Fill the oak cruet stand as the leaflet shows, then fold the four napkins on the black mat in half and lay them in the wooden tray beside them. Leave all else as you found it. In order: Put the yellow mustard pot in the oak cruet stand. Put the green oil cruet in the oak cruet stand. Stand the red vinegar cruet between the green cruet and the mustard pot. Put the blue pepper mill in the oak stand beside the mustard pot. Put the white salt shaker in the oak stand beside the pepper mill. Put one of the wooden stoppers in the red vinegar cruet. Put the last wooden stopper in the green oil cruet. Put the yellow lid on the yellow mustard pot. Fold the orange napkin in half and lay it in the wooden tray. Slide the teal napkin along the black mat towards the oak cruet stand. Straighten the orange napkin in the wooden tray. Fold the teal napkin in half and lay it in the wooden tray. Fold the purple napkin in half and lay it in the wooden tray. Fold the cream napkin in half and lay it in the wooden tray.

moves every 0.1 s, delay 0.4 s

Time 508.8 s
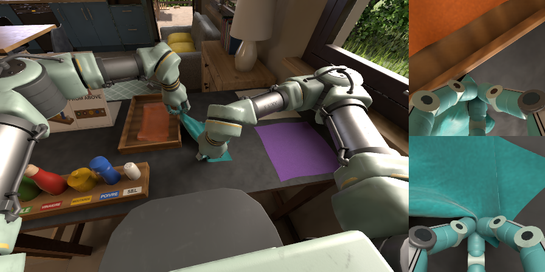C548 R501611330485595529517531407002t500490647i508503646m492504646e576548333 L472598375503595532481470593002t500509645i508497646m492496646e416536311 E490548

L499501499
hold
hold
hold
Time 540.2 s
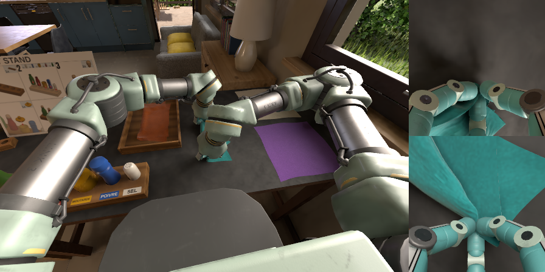C548 R501611330485595529517531407002t500490647i508503646m492504646e576548333 L496613379494593537471463588004t500512647i508496646m492496646e443545317 E490548

R502489500499501499500 L500486500500502499500
R502489500 L500486501500502499500
R503489500499501499500 L500485501500502499500
R503489499498501499500 L500485501500503500500
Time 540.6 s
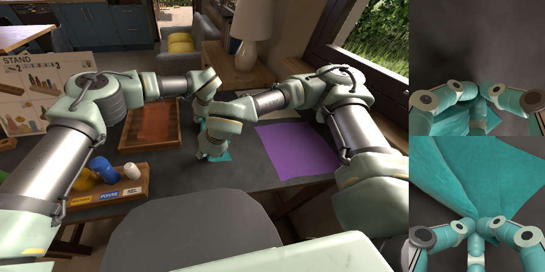C548 R501608330485595528516530406002t500490647i508503646m492504646e576546333 L496610380494593537472463589004t500512647i508497646m492496646e443544317 E490548

R503490499 L500486500
R502491499499501500500 L500488500500502500500
R501493499 L500490500
hold
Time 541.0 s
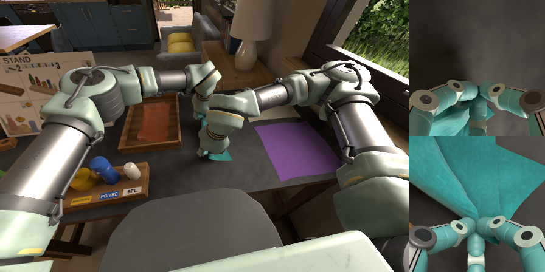C548 R502605330487595527515529405002t500490647i508503646m492504646e577544333 L497606380496593537474463589004t500512647i508497646m492496646e443541317 E490548

hold
hold
hold
hold
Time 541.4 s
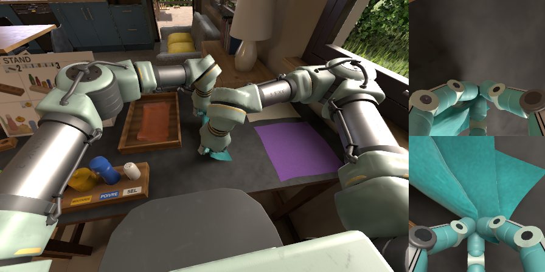C548 R503603330487596526514528405002t500490647i508503646m492504646e578543332 L497603381496593537476463590004t500512647i508497646m492497646e443539316 E490548

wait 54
R500497499 L500497499
R500494500 L500494499501501499500
R501490500499500500500 L501489500501501498500
R502486500 L501485501501501497500
R504482501 L501481502501501497500
R504479501 L501478502502501497500
